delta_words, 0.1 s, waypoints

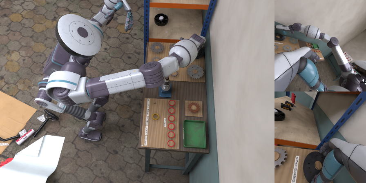R 388 1501 1150, 1 100 1, 57 -1 82, 97, tips 21 -1 154, 34 116 155, 9 117 155. L -150 1190 1128, -52 32 -80, -86 -19 48, 119, tips 21 14 152, 30 -130 154, 6 -130 154. Base. Camera 2341, -2 88 48, 100 2 0

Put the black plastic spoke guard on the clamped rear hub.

R down 1 cw 1 close 18t501516501i499493502m500493500 L right 1 tipaway 0t500500500i500500500m500500500 B500500500
